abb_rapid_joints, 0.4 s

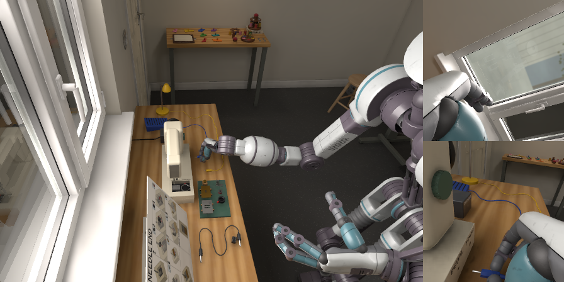R joints 32 16 1 94 -24 -86 99, 713 -483 28, 41 -6 -91, -9 -100 3, 0, tips 25 41 133, 28 68 135, 9 55 79. L joints 28 42 28 135 78 -63 99, 573 308 592, 37 -93 6, -90 -33 28, 119, tips 21 14 152, 30 -130 154, 6 -130 154. Torso joints 503. Base. Camera 858 674 1136, -13 -75 -65, -99 12 5
T_ROB_R: MoveAbsJ [31.5,15.9,1.2,94.2,-24.5,-86.0,98.5], vmax, fine, tool0;
T_ROB_R: g_MoveTo 0.0;
T_ROB_R: Set_thumb [24.9,41.3,133.0];
T_ROB_R: Set_index [27.9,67.5,135.3];
T_ROB_R: Set_middle [8.7,55.2,79.3];
T_ROB_L: MoveAbsJ [27.7,42.2,27.7,134.5,78.0,-62.5,99.2], vmax, fine, tool0;
T_ROB_L: g_MoveTo 119.0;
T_ROB_L: Set_thumb [21.4,13.5,151.9];
T_ROB_L: Set_index [29.9,-129.6,153.6];
T_ROB_L: Set_middle [5.8,-130.1,154.5];
Set_torso [503.0];
Set_base [0.0,0.0,0.0];

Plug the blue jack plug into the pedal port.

T_ROB_R: MoveAbsJ [34.4,14.8,0.7,89.6,-26.7,-84.9,100.9], vmax, fine, tool0;
T_ROB_R: Set_thumb [25.3,45.0,131.2];
T_ROB_R: Set_index [28.4,64.5,133.6];
T_ROB_R: Set_middle [8.7,54.8,79.5];
T_ROB_L: Set_thumb [21.3,13.5,151.9];
Set_base [-0.2,0.1,0.0];
